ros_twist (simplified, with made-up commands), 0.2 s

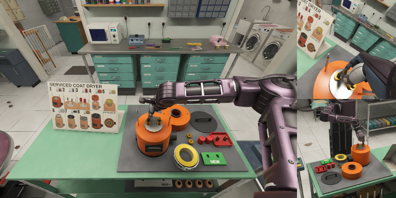R 494 -45 232, -14 24 -96, 99 -5 -16, 1, tips 14 30 104, 14 51 105, 6 38 52, -9 35 47, -18 35 43. Base. Camera 135 -9 653, 75 -6 -66, -8 -100 0

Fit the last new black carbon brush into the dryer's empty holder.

twist: {linear: {x: 0.005, y: 0.000, z: -0.006}, angular: {x: -0.02, y: 0.00, z: 0.00}}
gripper: {position: 0.000}
thumb: {thumb_x: 0.000, thumb_y: 0.000, thumb_z: 0.000}
index: {index_x: 0.000, index_y: 0.000, index_z: 0.000}
middle: {middle_x: 0.000, middle_y: 0.000, middle_z: 0.000}
ring: {ring_x: 0.000, ring_y: 0.000, ring_z: 0.000}
little: {little_x: 0.000, little_y: 0.000, little_z: 0.000}
cmd_vel: {linear: {x: 0.000, y: 0.000}, angular: {z: 0.00}}
